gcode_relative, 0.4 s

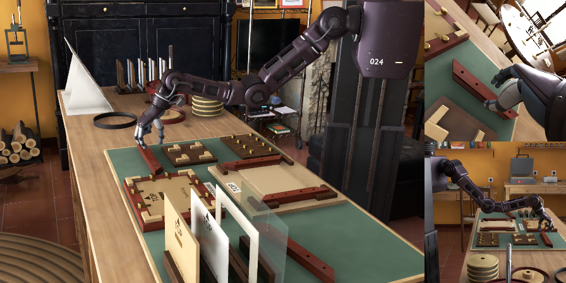R 261 -681 75, -7 11 -99, 53 -84 -13, 37, tips 12 14 105, 20 64 105, 6 64 106, -9 34 55, -18 33 50. Base. Camera 1509 -296 568, -92 -15 -35, -16 99 2

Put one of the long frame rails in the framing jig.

G91 G1 X-1.6 Y-5.6 Z-4.9 A0.0 B0.0 C-1.0 S37.5
